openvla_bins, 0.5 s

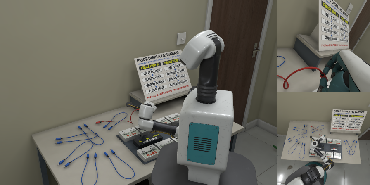R 33 127 1599, -14 57 81, 35 -74 58, 2, tips 17 35 106, 18 57 108, 7 45 63, -10 43 56, -22 42 50. Base. Camera 899, 2 -91 -42

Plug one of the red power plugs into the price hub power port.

151 138 85 128 105 195 0 128 127 128 128 128 128 128 128 128 128 128 128 128 128 128 128 128 128
